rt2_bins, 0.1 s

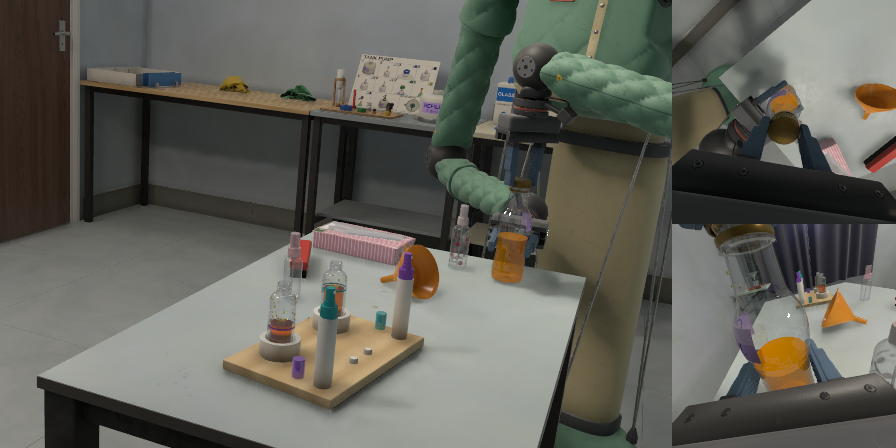R 443 74 71, 93 35 -14, 36 -93 0, 57. L 427 68 202, -1 0 -100, 89 -45 -1, 40. Base. Camera 1727 756 449, -73 -64 -25, -67 73 9

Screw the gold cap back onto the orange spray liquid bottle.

0 128 128 128 128 128 128 130 128 128 128 128 128 128 178 128 128 128
